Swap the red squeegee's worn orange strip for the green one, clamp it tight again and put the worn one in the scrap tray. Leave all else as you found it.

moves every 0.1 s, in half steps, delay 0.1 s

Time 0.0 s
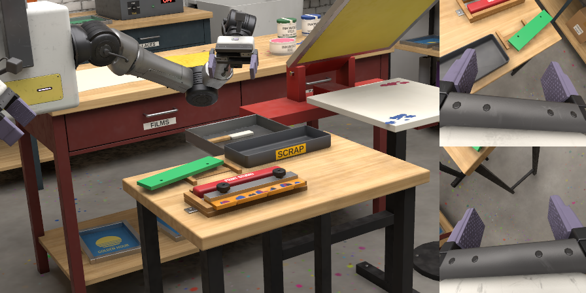C518 R392608608563577506498509400094e289606598 L500605701483551416402496518094e478635794

hold
R503500501
R505500502 B500500498
R507500502500498500500 B500500495
R511500502500496500500 B500500492
R515500505500496500500 B500500490
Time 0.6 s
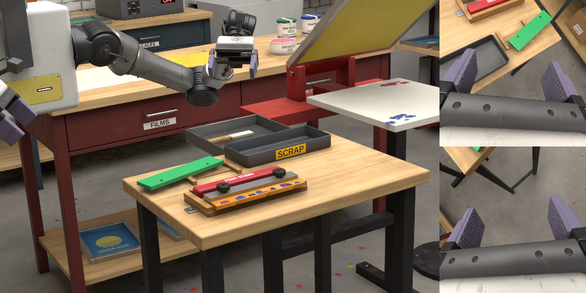C518 R392608608563577506498509400094e289606599 L500605699482551416402496519094e479635792

R519500506500496500500 B500500489
R522500507500494500500 B500500487
R526500508500494500500 B500500485
R529500509500494500500 B500500483
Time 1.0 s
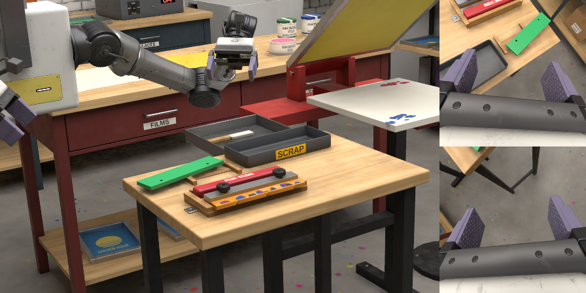C518 R392608608563577506498509400094e289606600 L499605694479551417403496522094e482635787

R529500509500492500500 B500500481
R531500510500492500500 B500500480
R534500512500492500500 B500500479
R536500513500492500500 B500500478
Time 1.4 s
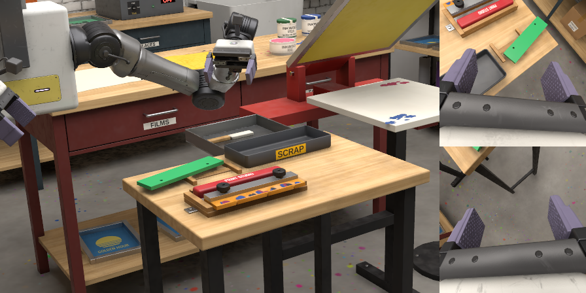C518 R392608608563577506498509400094e289606603 L497605686474551418404496528094e485635780

R537500515500490500500 B500500477
R538498512500490500500 B500500476
R538498512500492500500 B500500476
R538500512500492500500 B500500476
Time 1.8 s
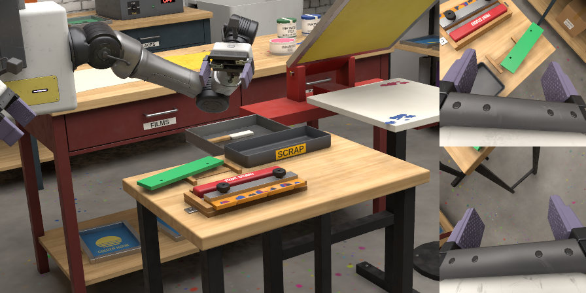C518 R392608608563577506498509400094e289606606 L494605676469551420406496534094e489635770

R536502513500490500500 B500500477
R536500513500490500500 B500500477
R536500513499492498500 B500500478
R534500512499492498500 B500500479
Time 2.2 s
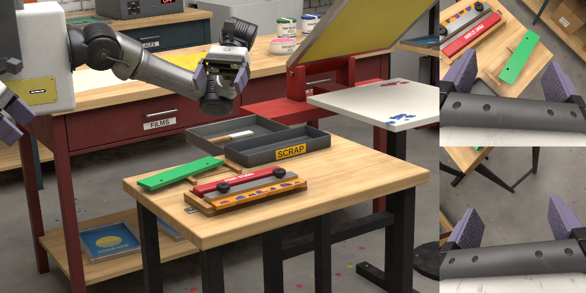C518 R392608608563577506498509400094e288606610 L490605666463551422409496541094e491635761

R531500510500492500500 B500500480
R529500511500492500500 B500500481
R527500510500494500500 B500500482
R524500509500494500500 B500500484
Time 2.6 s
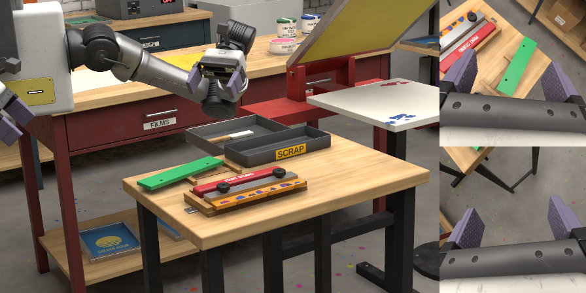C518 R392608608564577506498509400094e288606613 L486605658458551425411496546094e493635753

R522500507500494500500 B500500486
R519500506500496500500 B500500488
R517500505500498500500 B500500491
R511500502500498500500 B500500493
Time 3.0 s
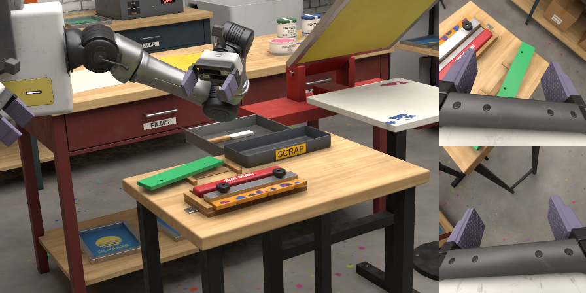C518 R391608608563577505497509400094e288606614 L483605653455551426413496550094e494635748

R507500502500498500500 B500500495
hold
hold
hold
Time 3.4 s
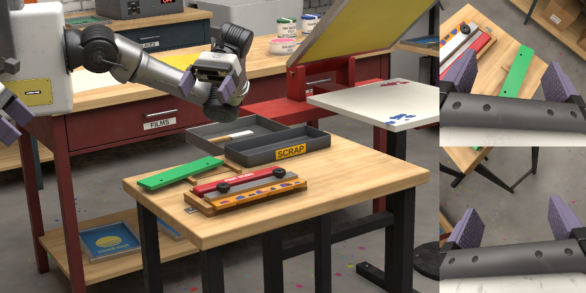C518 R391608608563577505497509400094e288606615 L482605652455551427414496551094e494635747

hold
R500500500 L499502498499502498500
L500504494499504496500
L500508487498506494500e502504487
L500512483497510492500e501508478
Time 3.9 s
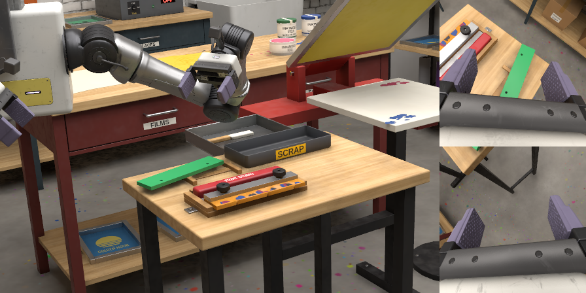C518 R391608608563577505497509400094e288606615 L482606650454551428415499553094e494635745

L500514477497512491500e502508474
L499516473496514489500e503506471
L496520470495518485500e503506467
L496522465494522483500e503504461
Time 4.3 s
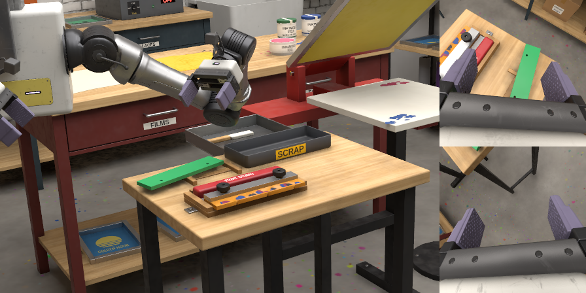C518 R391608608563577505497509400094e288606615 L482610645451553431422508562094e495637739

L494524460493524479500e504502456
L491526456492526477500e503502453
L489528455493530475500e503500448
L487526451493532473500e504496444
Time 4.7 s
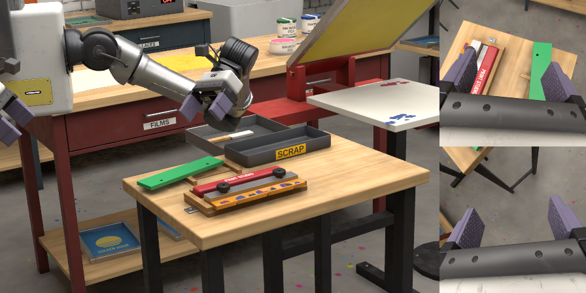C518 R391608608563577505497509400094e288606615 L480616635447559439439523576094e495637729

L487526450493536473500e506492443
L486526448492538471500e505488441
L487526450491540467500e505484441
L487524450491540467500e503480442
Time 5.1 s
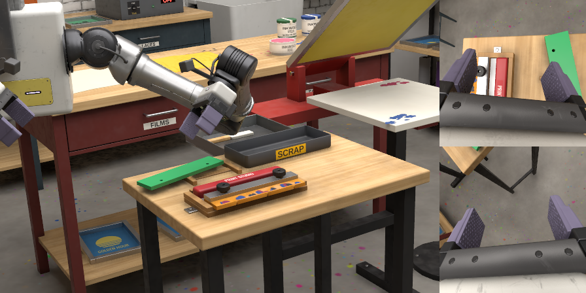C518 R391608608563577505497509400094e288606615 L477622624445567450469539587094e496634716

L487524451493542467500e503476442
L488522453492544465500e503470442
L491518456492544465500e502468444
L497514461494546464500e502462446
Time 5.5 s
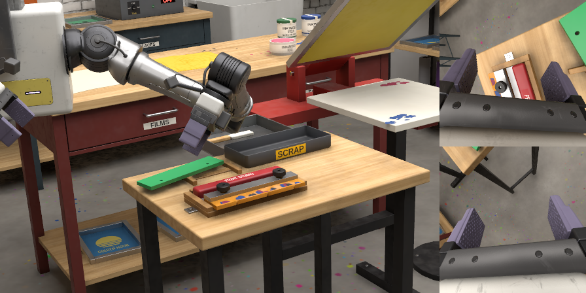C518 R391608608563577505497509400094e288606615 L474626614450578463510547588094e497628703

L502512463496546465500e503460453
L508510468497544467500e501460455
L514506472499542466500e501458460
L517502477501542466500e501454461
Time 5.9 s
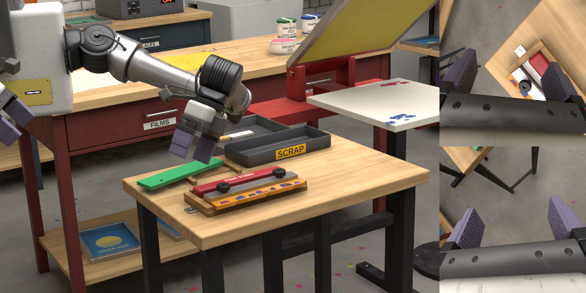C518 R391608608563577505497509400094e288606615 L476629607461589477550541576094e497619693

L522498479501540468500e501452468
L526496484503536471500e501454472
L530492488505534473500e500456477
L531490491506532475500e500456477
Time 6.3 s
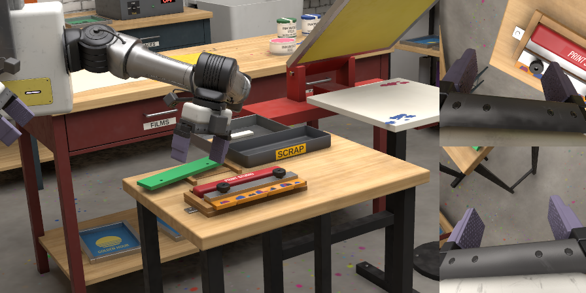C518 R391608608563577505497509400094e288606615 L481628603477597488577525559094e497609686

L532488493507528477500e500458481
L532486495506524481500e500462487
L531486498507522483500e499470490
L530486500505518485500e500474494
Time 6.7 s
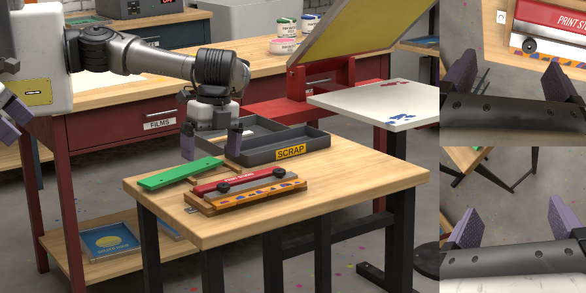C518 R391608608563577505497509400094e288606615 L488625602491599495590510543094e497601683

L523488500506514487500e499474492
L520490502505512490500e501476496
L515490501504510492500
L511494502502506495500
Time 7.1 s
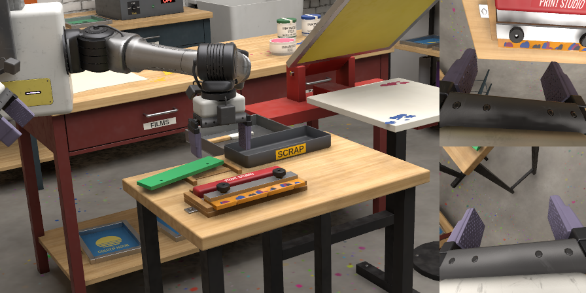C518 R391608608563577505497509400094e288606615 L493623602499600500594501535094e497597682

L504498501
hold
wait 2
L500506500500500500460
L500514500500500500460
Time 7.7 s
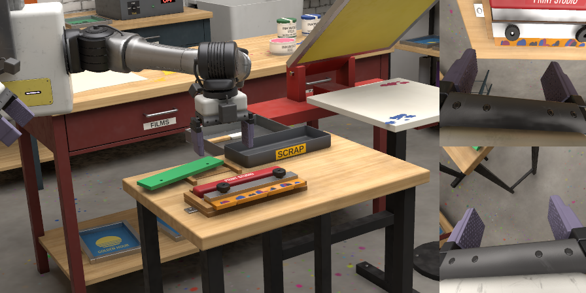C518 R391608608563577505497509400094e288606615 L493623602500600500594500534094e497596681

L500526500500500500460
L500534500
L501528502500500500460
L500518500500500500460
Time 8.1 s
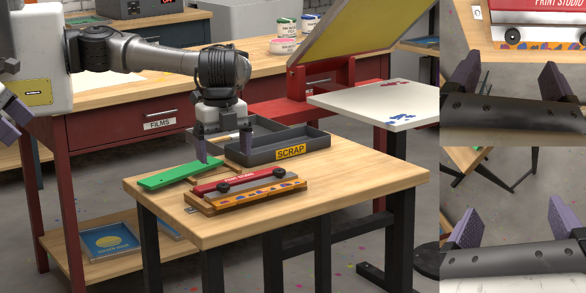C518 R391608608563577505497509400094e288606615 L493628602500600500594500534075e497599682

L500508500500500500467
L500502500
hold
hold
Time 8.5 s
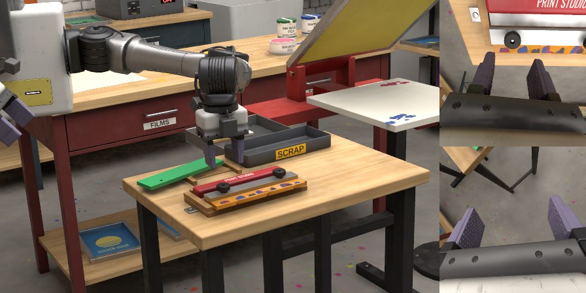C518 R391608608563577505497509400094e288606615 L493630602500600500594500534039e497599682

hold
hold
L498510505
L493524511
L493546509
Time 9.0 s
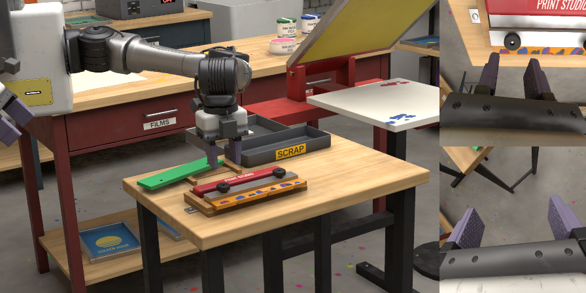C518 R391608608563577505497509400094e288606615 L493632603500600500594500534037e498600684

L496564506
L497560503499500498500
L498542501
L500524500500500500500
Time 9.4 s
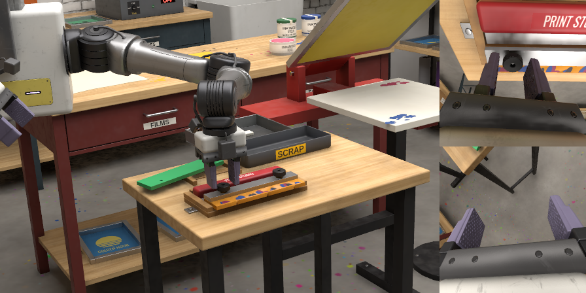C518 R391608608563577505497509400094e288606615 L492644604501600500594500534037e498604685

L502514499
hold
hold
L500500500500500500477
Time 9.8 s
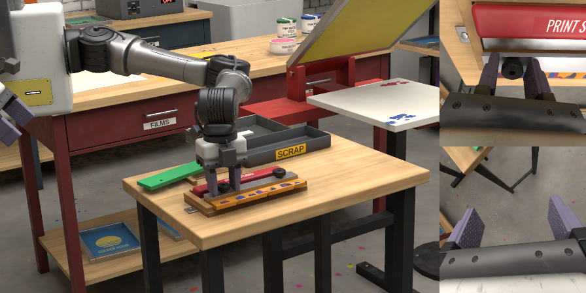C518 R391608608563577505497509400094e288606615 L492646604500600500594500534037e498605686

hold
hold
hold
L500500500
hold
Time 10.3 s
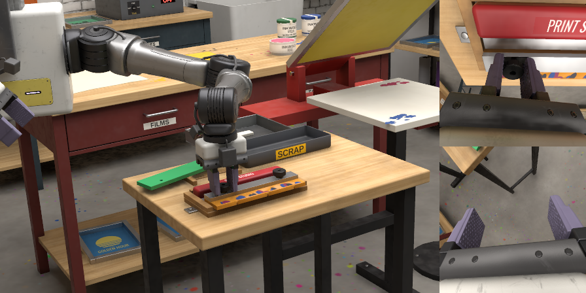C518 R391608608563577505497509400094e288606615 L492646604500600500594500534026e498605686

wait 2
L500500500500454500500
L500500500500408500500
L500500500500388500500
L497500499499388498500
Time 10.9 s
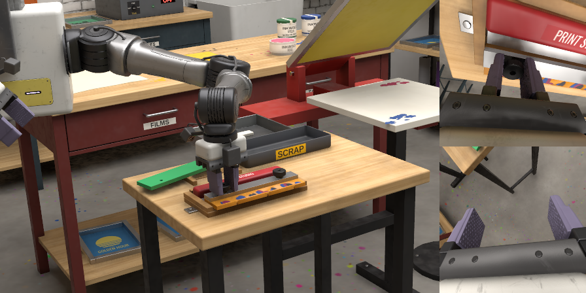C518 R391608608563577505497509400094e288606615 L492646604500600500571500570026e498606685

L497500499499388498500
L497500499500388500500
L499500498498388501500
L499500498497388499500
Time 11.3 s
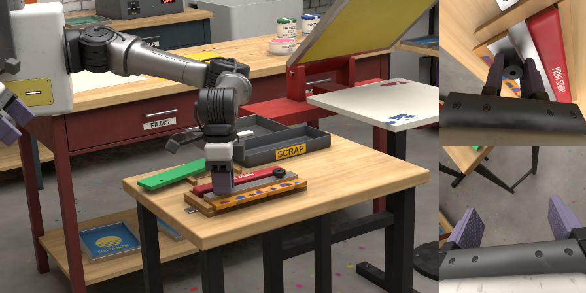C518 R391608608563577505497509400094e288606615 L492646604500600501495499600026e497607685

L499500498497390499500
L499500498497390499500
L499500498497388499500
L499500498497388499500
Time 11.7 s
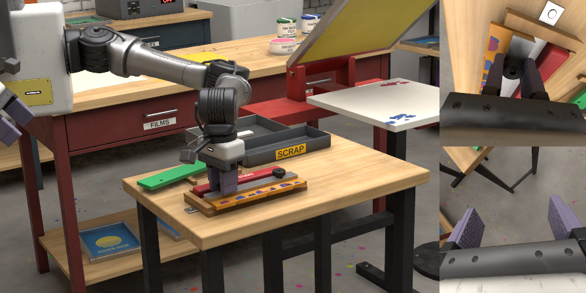C518 R391608608563577505497509400094e288606615 L492646604500600501423499564026e497609685

L499500498497388497500
L501500497499388496500
L501500497499388498500
L501500497499388498500
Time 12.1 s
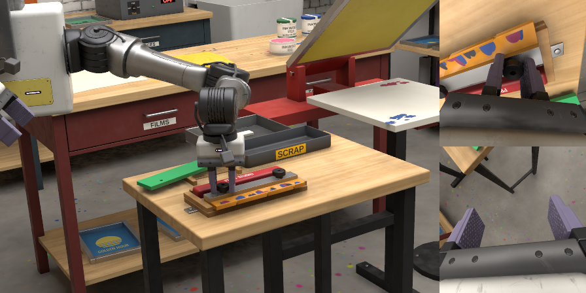C518 R391608608563577505497509400094e288606615 L492646604499600500401499486026e496610685

L501500497499388498500
L501500497499388496500
L502500499499388496500
L502500499499388498500
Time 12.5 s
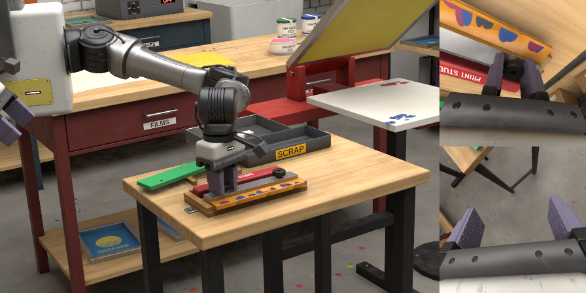C518 R391608608563577505497509400094e288606615 L492646604500600500444500417026e496612685

L502500499499388498500
L502500499499388498500
L502500499500388500500
L502500499499388498500
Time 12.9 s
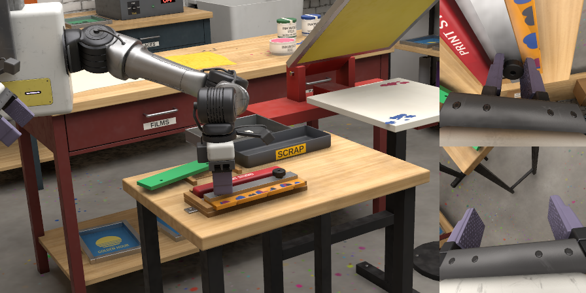C518 R391608608563577505497509400094e288606615 L492646604500600500524500403026e495614684

L502500499499388498500
L502500499497394499510
L503500501497434499508
L503500501499476498500
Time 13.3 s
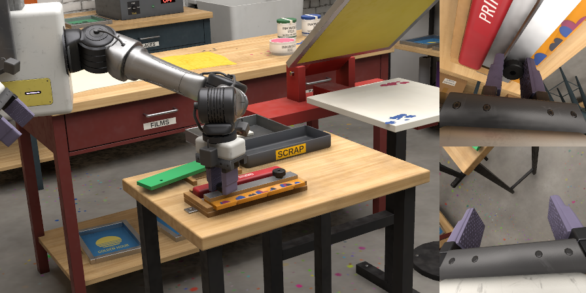C518 R391608608563577505497509400094e288606615 L492646604500600500585500447026e494617684

hold
L499500498500508500500
L497500499500548500500
L498500501500588500500
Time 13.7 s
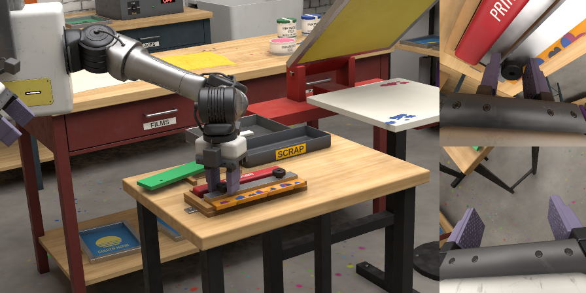C518 R391608608563577505497509400094e288606615 L492646604500600500584500446034e494616684

L501498502500608500500
L502498499501612502500
L499500498501612502500
L500500500502610499500
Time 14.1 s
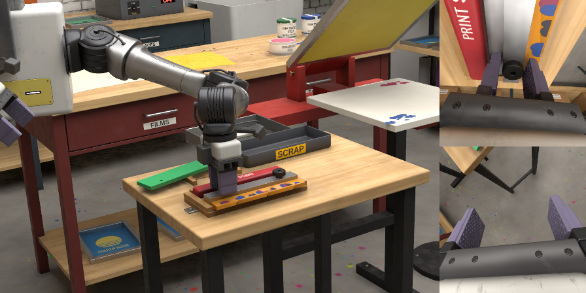C518 R391608608563577505497509400094e288606615 L492645604500600500520500402034e495614684

L500500500502612499500
L500500500500612500500
L500500500501612502500
L500500500501610502500
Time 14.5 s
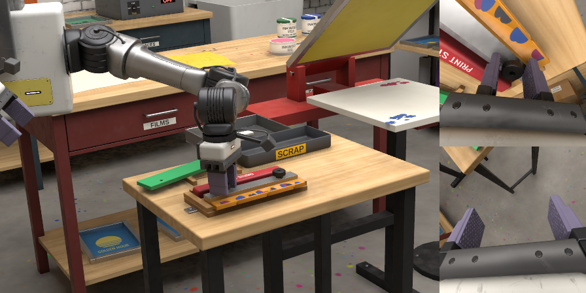C518 R391608608563577505497509400094e288606615 L492645604501600500441500419034e496611685

L500500500500610500500
L500500500500612500500
L500500500502612499500
L500500500502612499500
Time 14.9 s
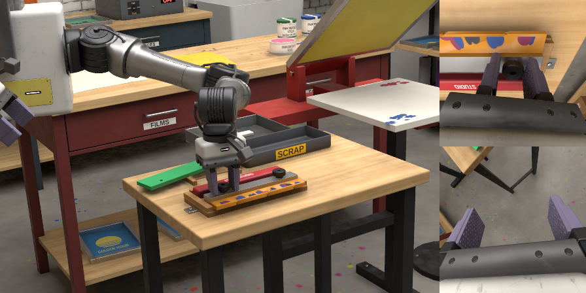C518 R391608608563577505497509400094e288606615 L492646604500600500401500490034e497610685

L500500500501612502500
L500500500501612502500
L500500500500612500500
L500500500500612500500
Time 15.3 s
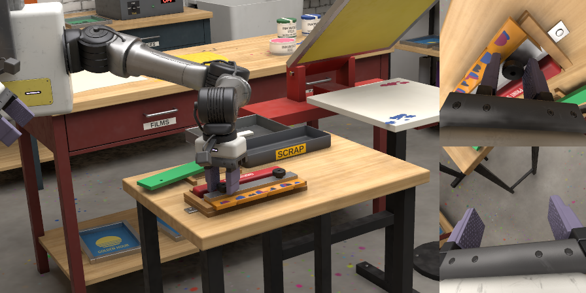C518 R391608608563577505497509400094e288606615 L492646604500600500425500567034e497608685

L500500500503612501500
L500500500503610501500
L500500500500610500500
L501500502500612500500
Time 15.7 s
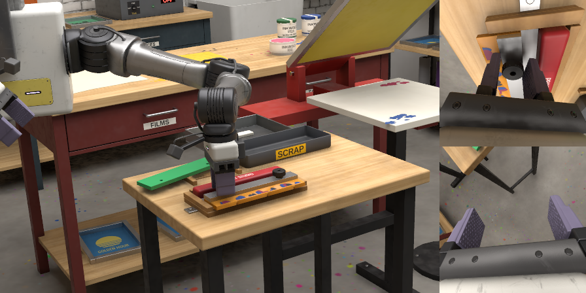C518 R391608608563577505497509400094e288606615 L492646604500600500499500600034e497607685

L501500502502612499500
L499500498500612500500
L499500498501612502500
L500500500503604501500
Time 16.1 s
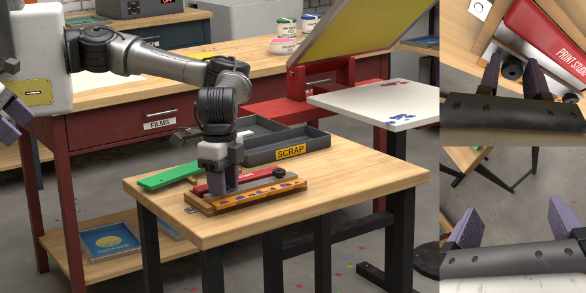C518 R391608608563577505497509400094e288606615 L492646604500600500574500568034e498605685

L500500500502566499500
L500500500500524500500
hold
L500500500500500500481
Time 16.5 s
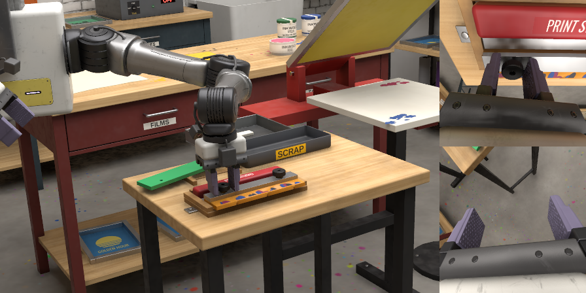C518 R391608608563577505497509400094e288606615 L492646604500600500594500534034e498605685

hold
hold
hold
hold
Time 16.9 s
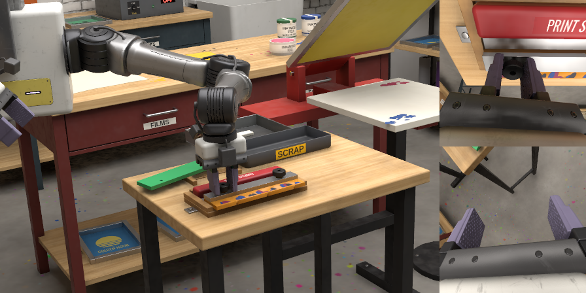C518 R391608608563577505497509400094e288606615 L492646604500600500594500534027e498605685

hold
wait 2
L500500500500452500500
L500500500500406500500
L500500500499390498500
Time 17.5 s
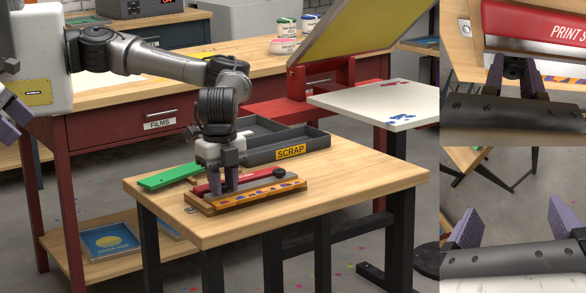C518 R391608608563577505497509400094e288606615 L492646604500600500578500563026e498606685

L500500500497390499500
L500500500497388499500
L500500500497388499500
L500500500497388499500
